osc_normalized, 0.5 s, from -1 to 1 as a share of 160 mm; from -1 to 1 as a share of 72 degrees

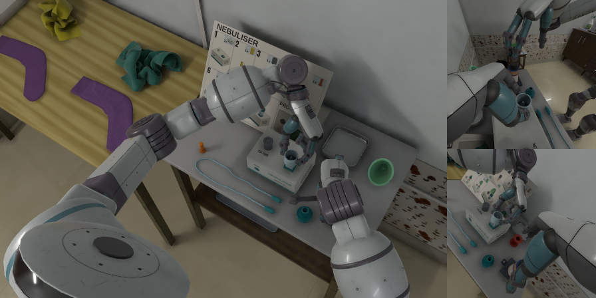R 638 -13 1002, 0 0 -100, 82 58 0, 119, tips 21 -14 152, 30 130 154, 6 130 155. L 679 152 930, -57 -6 -82, -16 99 4, 18, tips 23 -31 153, 23 -84 155, 9 -55 79. Base. Camera 170 -289 2220, 26 41 -88, 74 -66 -9

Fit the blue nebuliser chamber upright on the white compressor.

[0.000, 0.000, 0.000, 0.000, 0.000, 0.000, -1.00, 0.000, 0.000, 0.000, 0.000, 0.000, 0.000, 0.000, 0.000, 0.000, -0.022, -0.002, -0.122, 0.000, 0.000, 0.000, 0.95, 0.000, 0.000, 0.000, 0.000, 0.000, 0.000, 0.000, 0.000, 0.000, 0.000, 0.000, 0.000]
